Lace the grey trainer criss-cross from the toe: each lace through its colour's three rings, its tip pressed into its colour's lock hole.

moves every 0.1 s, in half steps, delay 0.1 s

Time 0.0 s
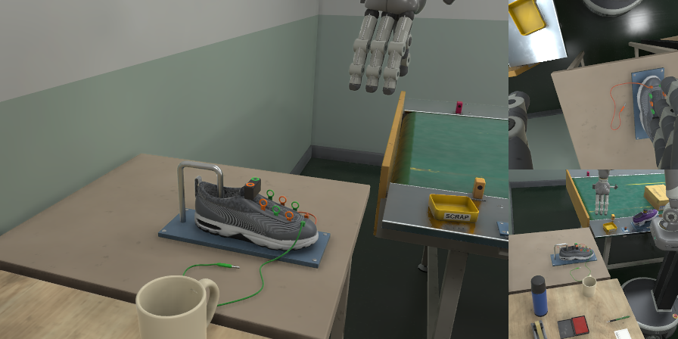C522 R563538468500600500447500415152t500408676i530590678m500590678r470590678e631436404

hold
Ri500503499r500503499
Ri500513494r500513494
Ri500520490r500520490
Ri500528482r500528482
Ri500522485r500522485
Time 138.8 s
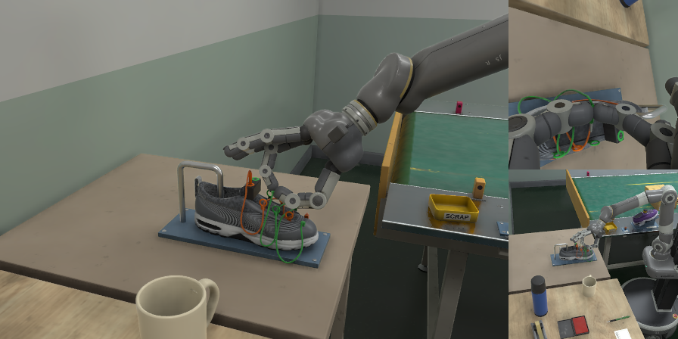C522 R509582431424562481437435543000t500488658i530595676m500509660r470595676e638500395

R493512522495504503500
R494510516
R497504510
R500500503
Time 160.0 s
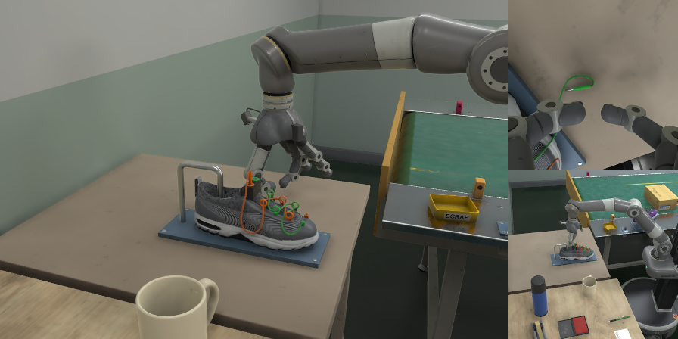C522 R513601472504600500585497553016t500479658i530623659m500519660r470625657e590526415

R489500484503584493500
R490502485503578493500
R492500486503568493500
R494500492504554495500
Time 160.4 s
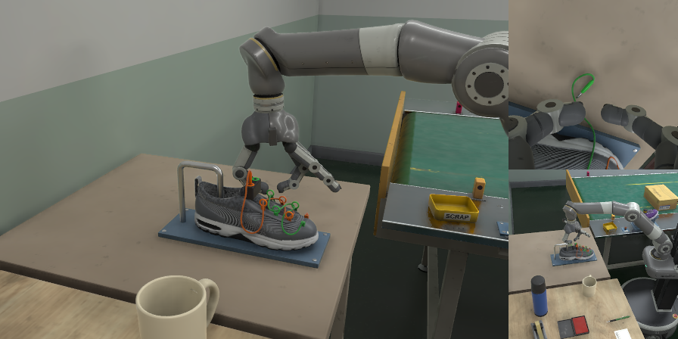C522 R511600469508600498599492494016t500479658i530623659m500519660r470625657e585530413

R495500493502540496500
R498500494500522497500
hold
hold
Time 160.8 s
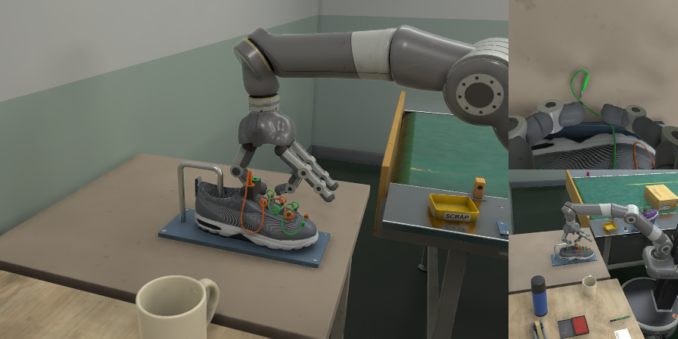C522 R510601468510599497594490469016t500479658i530623659m500519660r470625657e583531412

hold
hold
hold
hold
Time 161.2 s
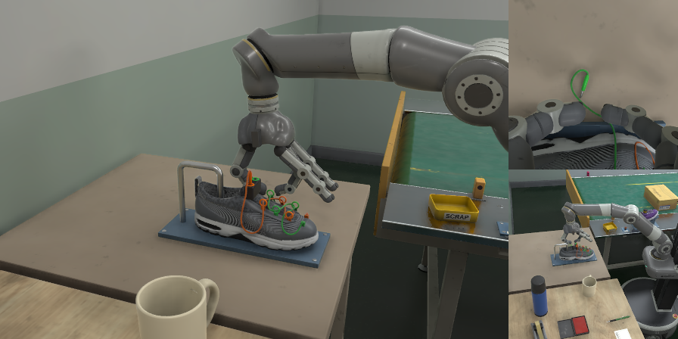C522 R510601467510599497595489469016t500479658i530623659m500519660r470625657e583531412

hold
hold
hold
hold
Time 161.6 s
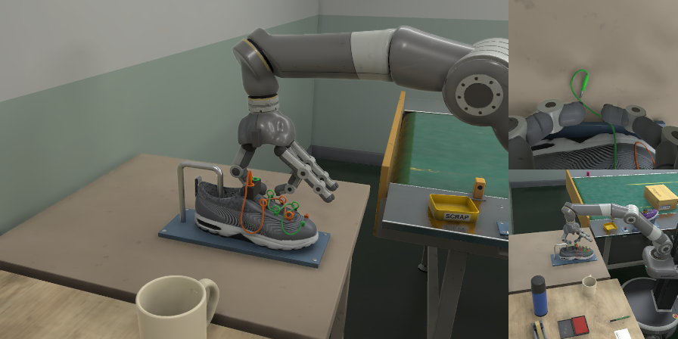C522 R510601467510599497595489469016t500479658i530623659m500519660r470625657e583531412

hold
hold
hold
hold
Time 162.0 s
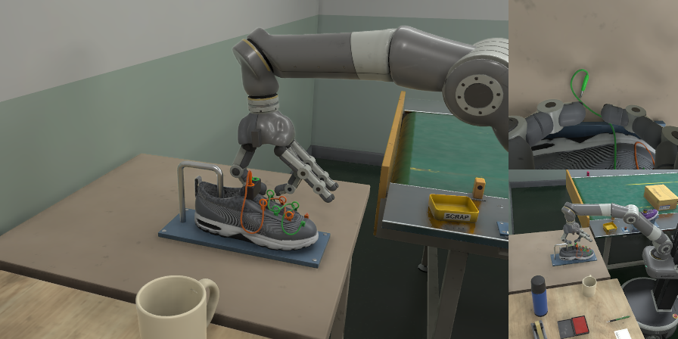C522 R510601467510599497595490469016t500479658i530623659m500519660r470625657e583531412

hold
hold
hold
R502512510500504500500t500504500i500502498m500496500
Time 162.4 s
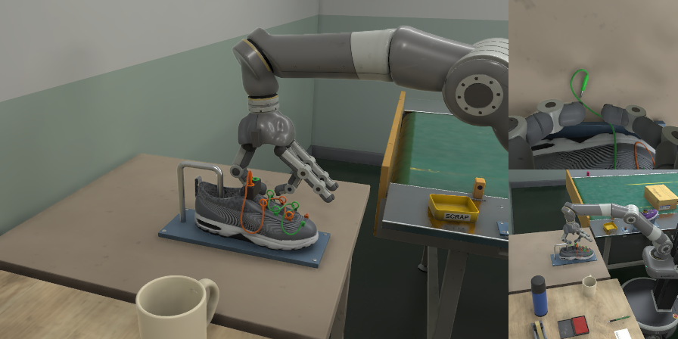C522 R510601467510599497595490469016t500479658i530623659m500519660r470625657e583531412

R502526520500508500500t500501500m500498500r500499501
R504536527501510502500t500503500m500498500r500501500
R504536524501510502500t500501500m500498500r500500501
R504530517498508501500t500503499i500500499m500495498r500495504
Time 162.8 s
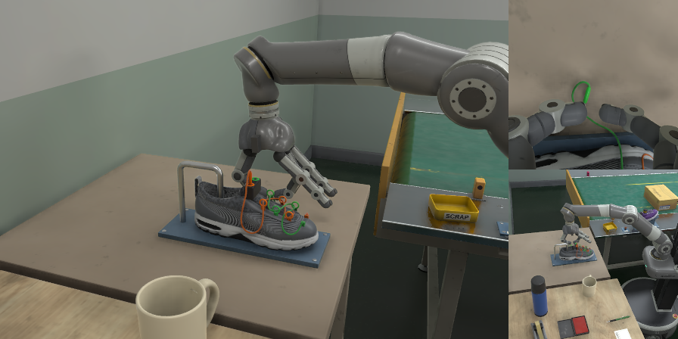C522 R511606472509600496593490464012t500481657i530622660m500517660r470625656e582533414

R501526512t500499500i500503497m500499500r500499500
R501518504500502500500t500502499i500502498m500496499r500498502
R500510500t500500501i500505495m500500501r500503498
Rt500502500i500503497m500496499r500498502
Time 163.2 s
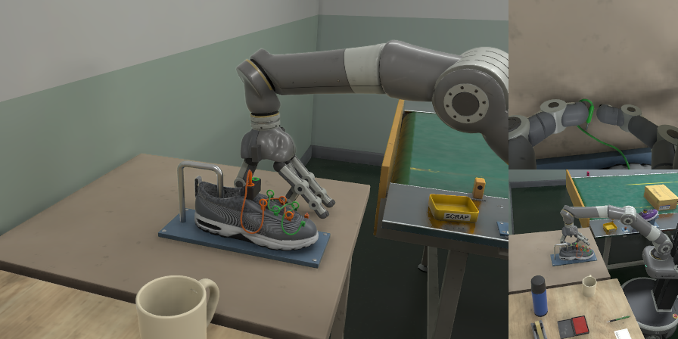C522 R511611474509599495591490461007t500483657i530619662m500513659r470623658e581535415

R500504500t500500501i500505495m500502501r500501499
Ri500505496
Rt500499502i500508493
Rt500503502i500506495m500497501
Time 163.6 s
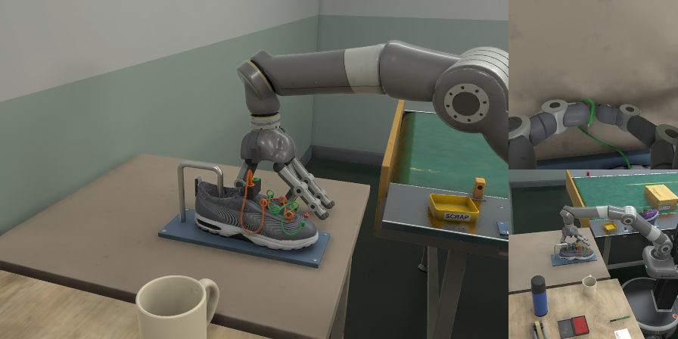C522 R511611474509600496591490461007t500484657i530620661m500514659r470623658e582535415

Rt500504501r500501499
Rt500504501m500495500
Rt500504501m500495500
Rt500503501m500495500
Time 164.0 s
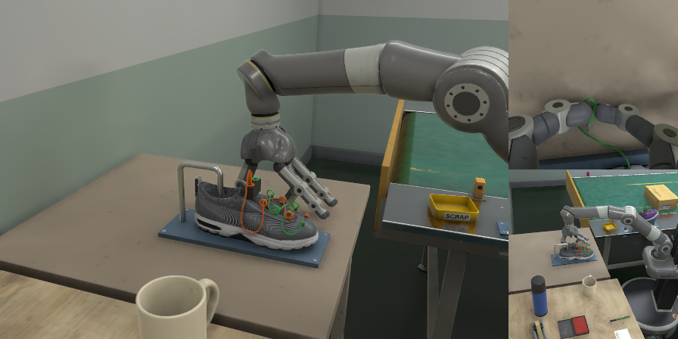C522 R511611474509600496591490461000t500488657i530625657m500510660r470624657e582535415

Rt500498501m500499500
Rt500506497i500498502m500488493r500497503
Rt500512492i500495505m500478485r500493506
Rt500518489i500491507m500471478
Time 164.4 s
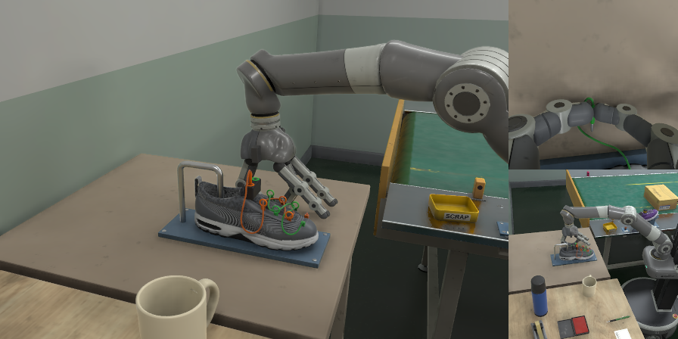C522 R511611474509600496591490461000t500488657i530624658m500509661r470624658e582535415

R502502499i500492507r500492506
R502490499500496503500i500492506r500492506
R503476498497494507500t500518488i500492506m500470477r500492506
R506458491498488514500i500492505r500492505
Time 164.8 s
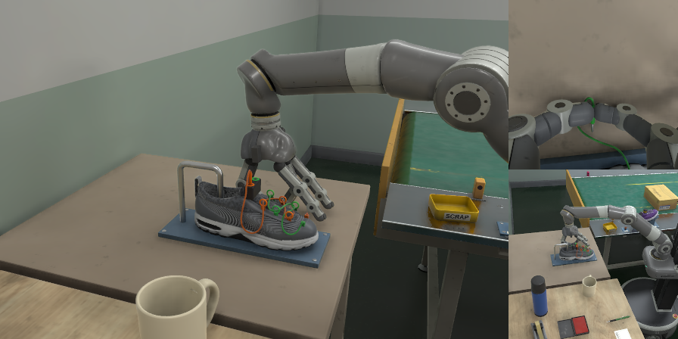C522 R511610474507600496592492463000t500489658i530614666m500510661r470614666e583533415

R511444485496480522500i500492505r500492505
R516428477496472529500i500493504r500492505
R519420475498468536500i500492504r500492505
R518418473499466540500i500493504r500493504
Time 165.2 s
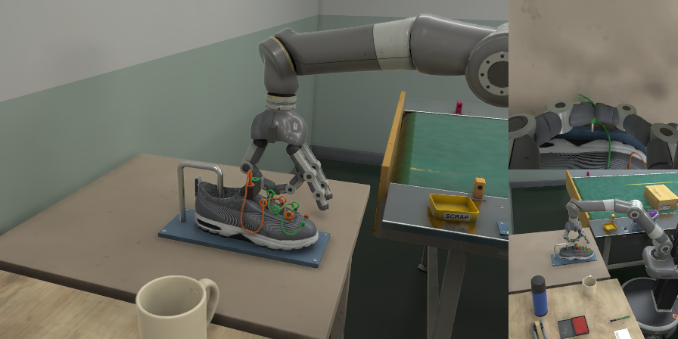C522 R513597470490599493597508479000t500489658i530605671m500510661r470605672e598518411

R519418472501464540500i500494503
R519428472504464541500i500494503
R518442470507464541500i500496501r500498501
R518460473510464539500
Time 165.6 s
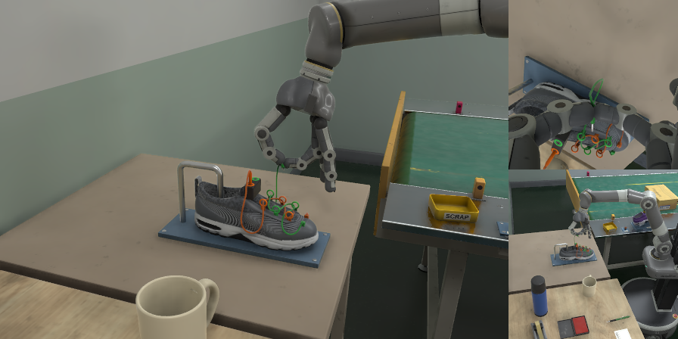C522 R516580463462592489592539506000t500489658i530597675m500510661r470599675e618507404

R519476475513464540500i500498501r500498501
R518488473517464539500
R518496473519466538500
R516500474521468537500
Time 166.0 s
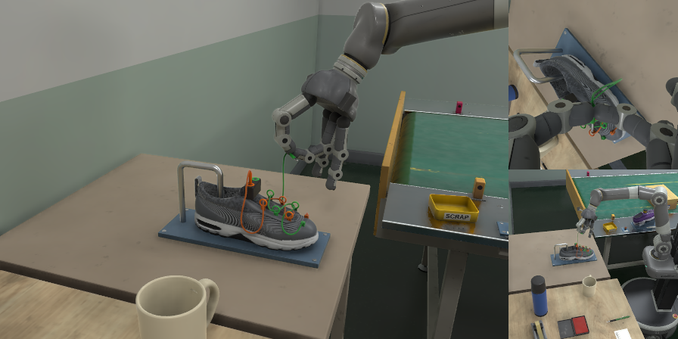C522 R520575457440579485571561535000t500489658i530595676m500510661r470598676e631502398

R514502475524468537500
R510500476527470539500
R504498478527472539500
R493496480529474538500
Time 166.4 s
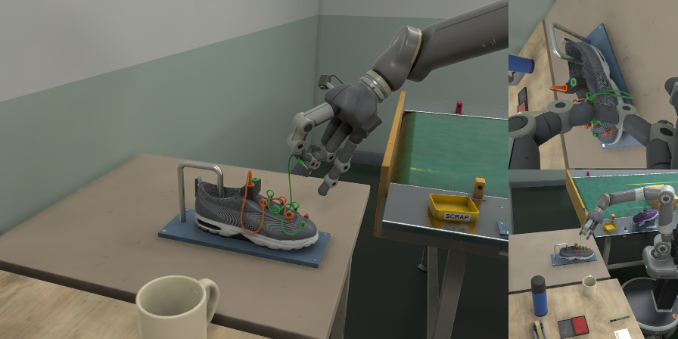C522 R522575452423561483541568561000t500489658i530594677m500510661r470597676e638500393

R482496485532476539500
R473494489535478539500
R469492490535480539500
R466492490536484538500
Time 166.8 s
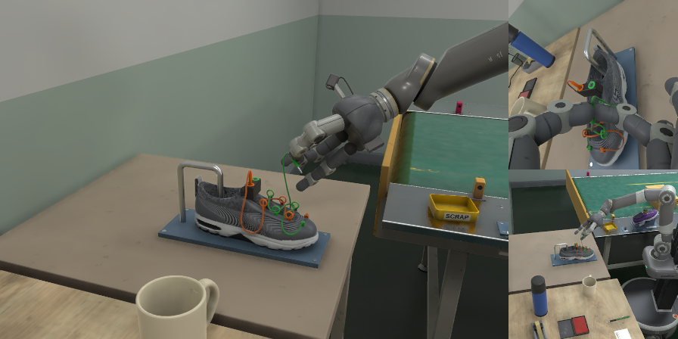C522 R517573449411542481509558581000t500489658i530594677m500510661r470597676e636501395

R467494491539486539500
R467492491539488539500
R465494492539490539500
R467496491536494538500
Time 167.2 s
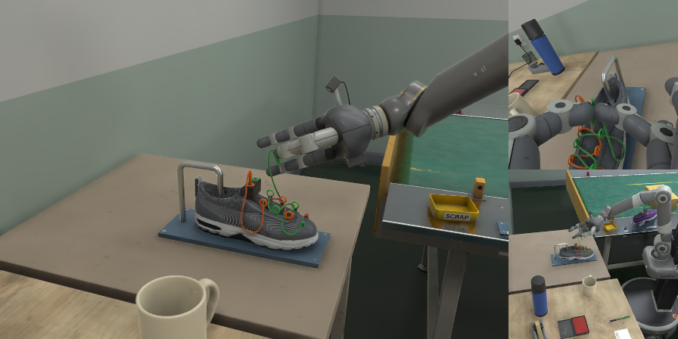C522 R510571446404520480487531594000t500489658i530594677m500510661r470597676e631502401

R471498493533496533500
R477504494528498527500
R482508495521500520500
R489512495511500512500
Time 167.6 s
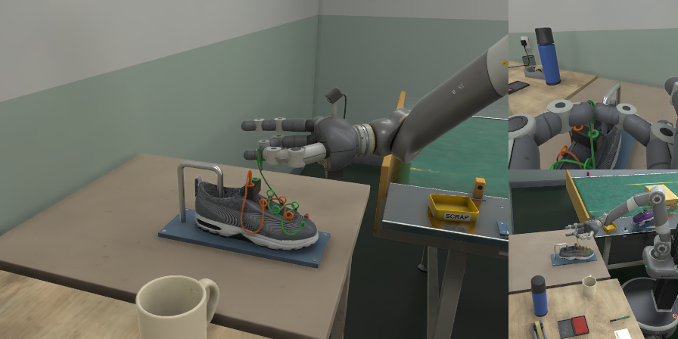C522 R504570445402504480481506598000t500489658i530594677m500510661r470597676e626505405

R495512496505498507500
hold
R500502500500500500500
hold
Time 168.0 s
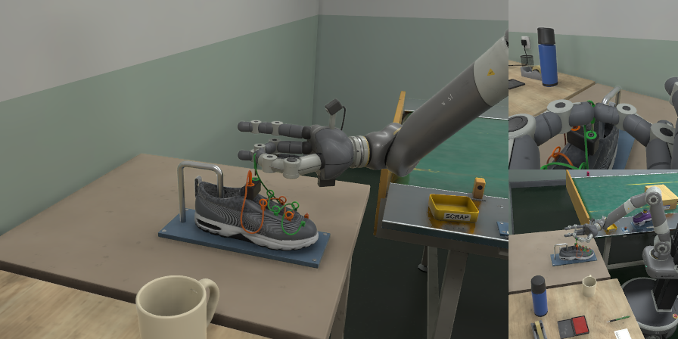C522 R502573445402499480480500598000t500489658i530594677m500510661r470597676e623506408

hold
R498504501
R500506500
R499508498
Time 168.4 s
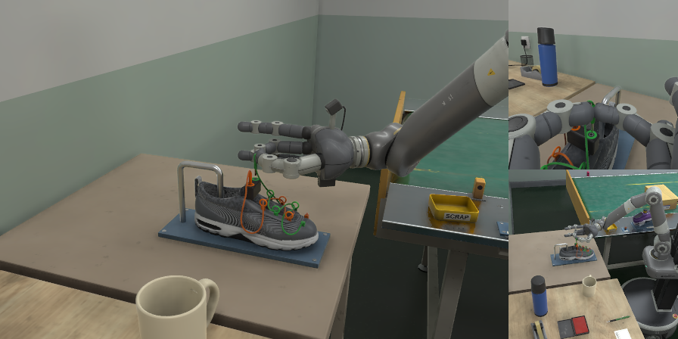C522 R502573445402500480480500598000t500489658i530594677m500510661r470597676e623506408

R499510498500502500500
R500510500
R500510500
hold
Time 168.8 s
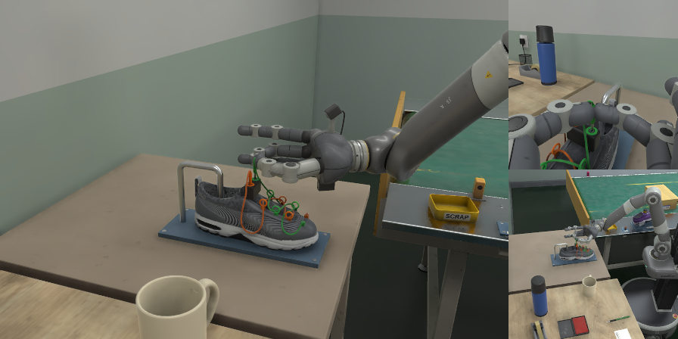C522 R502575444402499481481500598000t500489658i530594677m500509661r470597676e622507409

hold
hold
R500510500
R500514500
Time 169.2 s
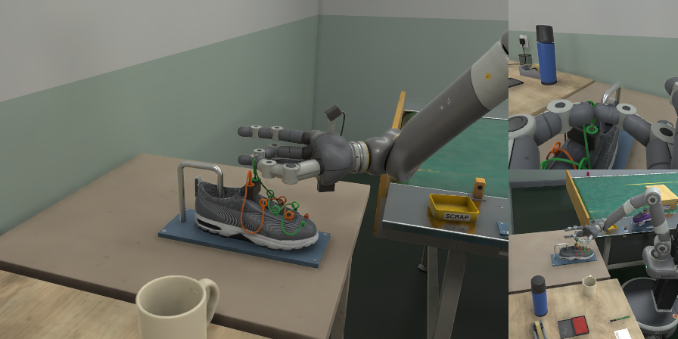C522 R502575444402499481481500598000t500489658i530594677m500509661r470597676e622507409

R500518500e498504514
R501518502
R501522502
R498526501
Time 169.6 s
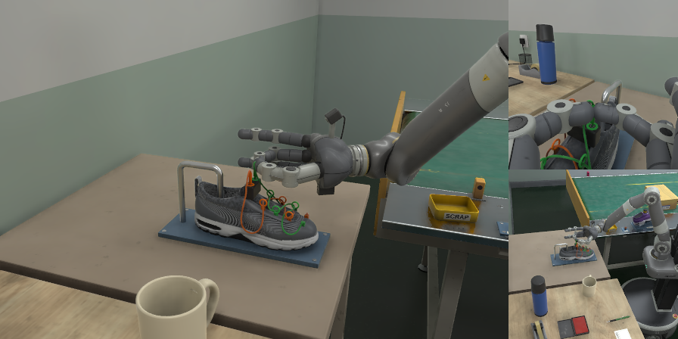C522 R502577445402499481481500598000t500488659i530594677m500509661r470597676e621507411

R500526500
R502526499
R500522500
R502510499
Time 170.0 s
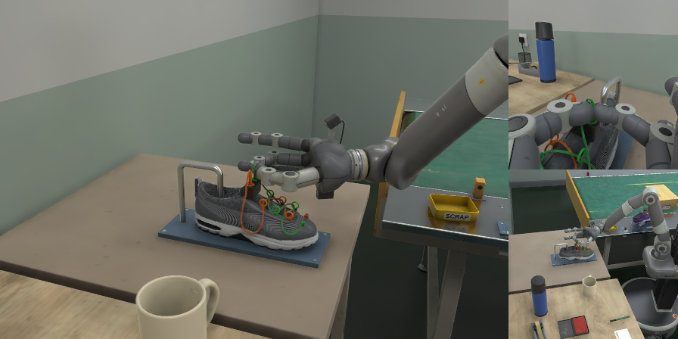C522 R502579445402499481481500598000t500488659i530594677m500508661r470597676e621508412

hold
hold
R500508500t500517488i500503498m500473480r500502499
Rt500508493i500515492m500486489r500513493
Rt500497498i500524486m500502497r500517490
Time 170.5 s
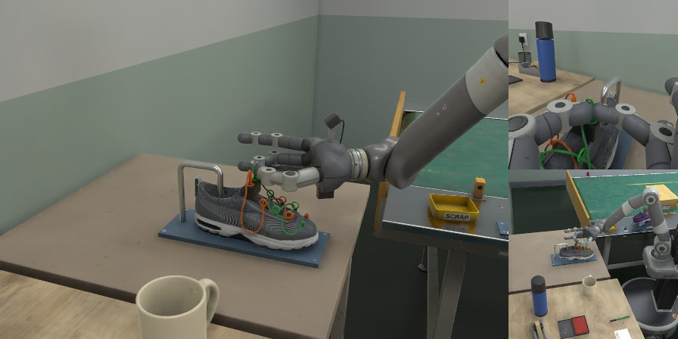C522 R502579445402499481481500598000t500488659i530596676m500508661r470598675e621508412

R500506500t500493499i500521486m500509499r500523484
Rt500492500i500515489m500510500r500516487
Ri500510492m500508501r500509493
R506496501t500497500m500503500r500505495
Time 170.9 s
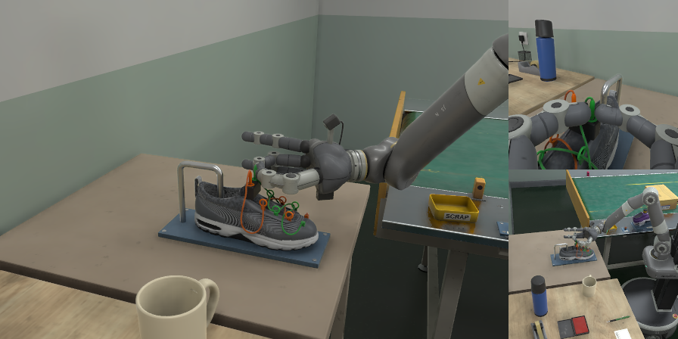C522 R502579445402500481481500598007t500484658i530618663m500514659r470620662e621508412

R510492503
R515488504m500499500
R518486505
R519482503
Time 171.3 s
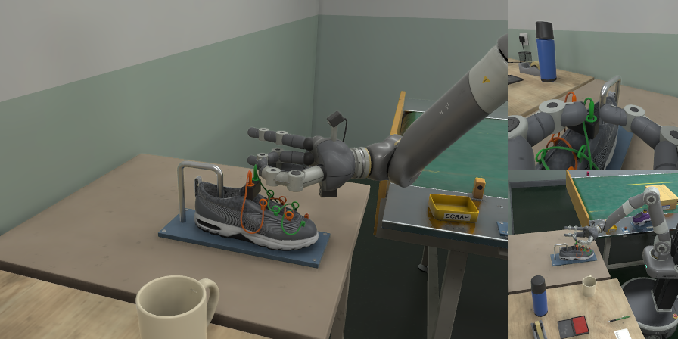C522 R505578445402500481481500598013t500481657i530625657m500517660r470624657e623507411

R522480504
R519482503
R514486502
R508492501
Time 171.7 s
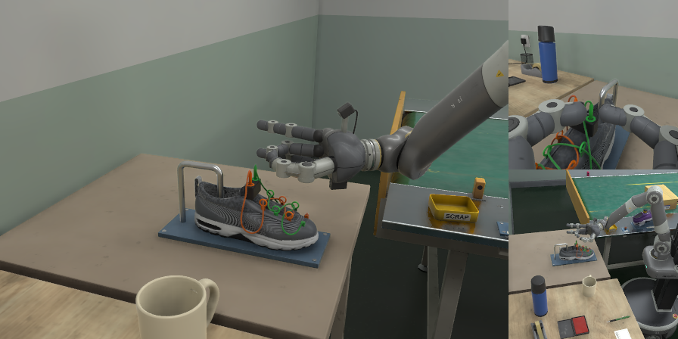C522 R509573446402500481481500598013t500481657i530625657m500517660r470625657e626505408

R503498500
hold
hold
R508488501t500492500m500509500
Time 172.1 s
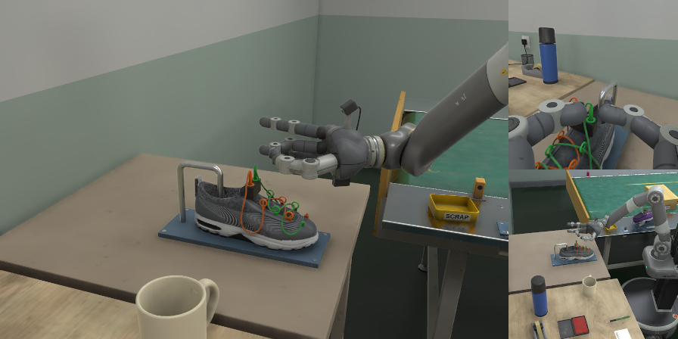C522 R510573446402500481481500598013t500481658i530625657m500517660r470625657e627505408

R518472505t500483502m500517501
R528458505t500480505m500521506
R533450506t500485505m500515506
R536446506
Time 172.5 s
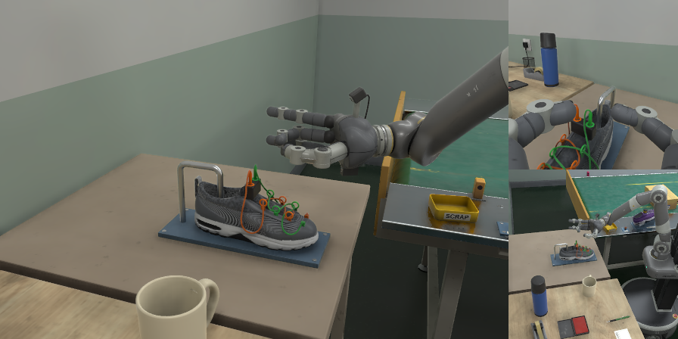C522 R515565448402500481481500598049t500464661i530625657m500536665r470625657e632502402

R535446508
R529456507
R519468503
R510482500
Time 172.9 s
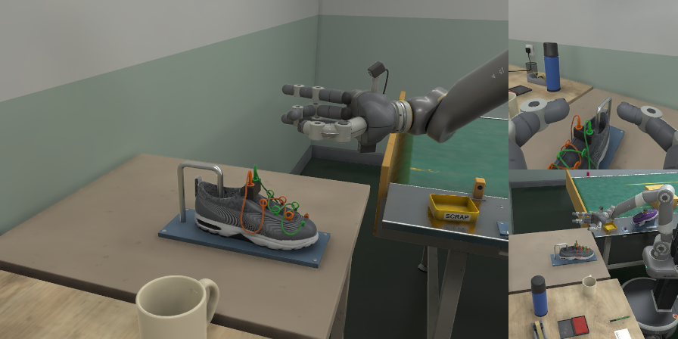C522 R522555449402500481481500598055t500460663i530625657m500538666r470625657e638500396

hold
hold
hold
hold
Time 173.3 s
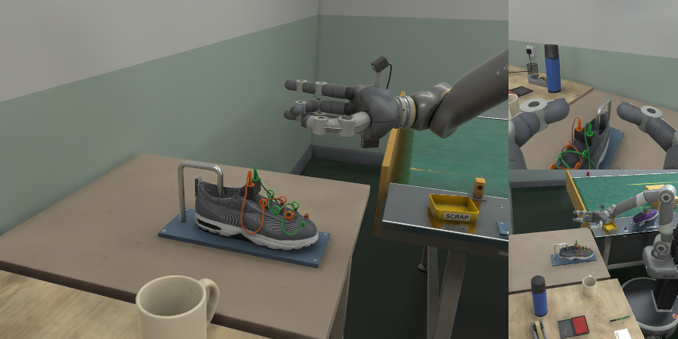C522 R522554449402500481481500598055t500460663i530625657m500538666r470625657e639500395

hold
hold
hold
hold
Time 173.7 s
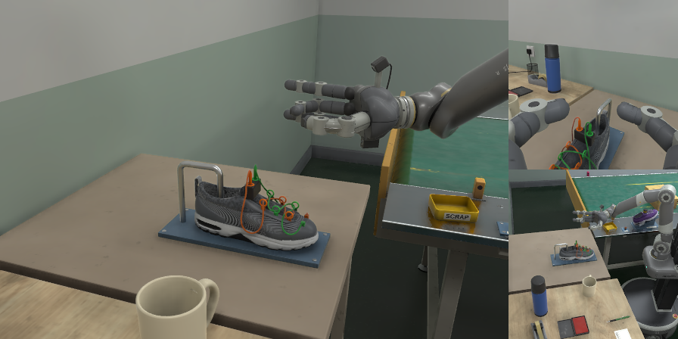C522 R522554449402500481481500598055t500460663i530625657m500538666r470625657e639500395

hold
hold
hold
hold
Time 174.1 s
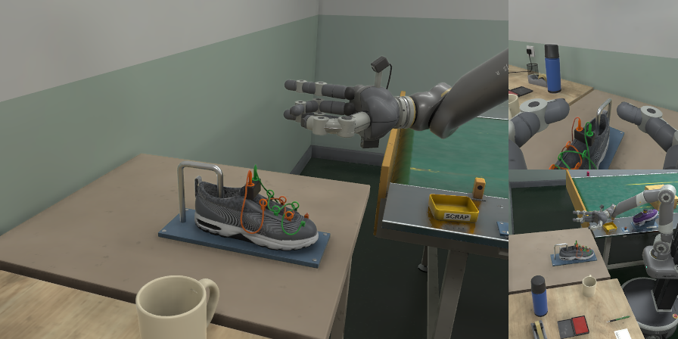C522 R522554449402500481481500598055t500460663i530625657m500538666r470625657e639500395

done
